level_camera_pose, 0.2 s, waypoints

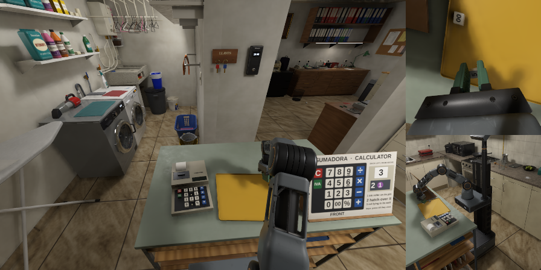R 357 640 505, 12 97 -23, -89 0 -46, 18. Base. Camera 702, 0 57 82, 100 0 0
R589660376512597477411500454018 B500500500

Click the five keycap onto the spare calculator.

R573657373516596479422499438000
